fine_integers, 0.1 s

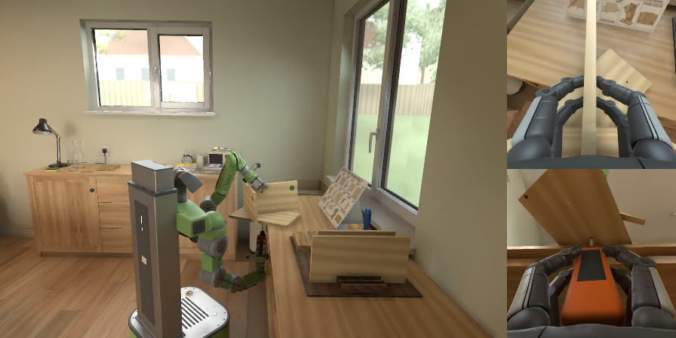R 498 -130 586, 1 -3 100, -71 -70 -1, 28, tips 19 -21 144, 18 23 145, -18 27 145, -18 -24 144. L 500 -133 900, 60 -36 -71, -51 -86 0, 7, tips 19 10 145, 18 -14 145, -18 -14 145, -18 10 145. Base. Camera -709 -1262 1362, 69 69 -20, 71 -70 1
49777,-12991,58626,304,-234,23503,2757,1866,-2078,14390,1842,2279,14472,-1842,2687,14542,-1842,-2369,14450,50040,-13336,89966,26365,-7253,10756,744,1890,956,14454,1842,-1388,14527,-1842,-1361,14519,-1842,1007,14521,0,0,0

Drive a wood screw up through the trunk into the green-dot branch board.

49829,-13021,59925,207,-235,23586,1311,1798,1285,12612,2042,-2589,11318,-1542,-2507,11477,-1642,2533,11395,50473,-13715,88343,26614,-7379,10359,0,1835,-2283,12225,1842,3433,10767,-1842,3355,10785,-1842,-3575,10746,1,6,3
